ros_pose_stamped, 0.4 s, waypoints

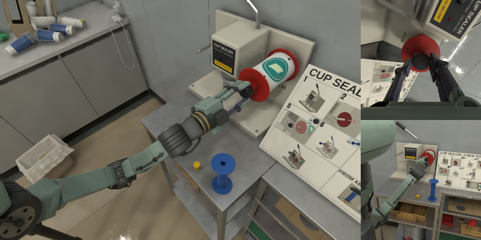R 874 -91 1015, 100 3 0, -1 42 91, 42. Base. Camera 509 -387 1446, 30 59 -75, 81 -58 -13
pose: {position: {x: 0.8737, y: -0.0912, z: 1.0151}, orientation: {x: 0.374, y: 0.600, z: 0.391, w: 0.589}}
gripper: {position: 0.0415}
base: {forward: 0.0000, left: 0.0000, turn_left: 0.000}

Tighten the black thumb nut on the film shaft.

pose: {position: {x: 0.8728, y: -0.0903, z: 1.0149}, orientation: {x: 0.596, y: 0.377, z: 0.610, w: 0.361}}
gripper: {position: 0.0311}
base: {forward: -0.0001, left: 0.0000, turn_left: 0.000}
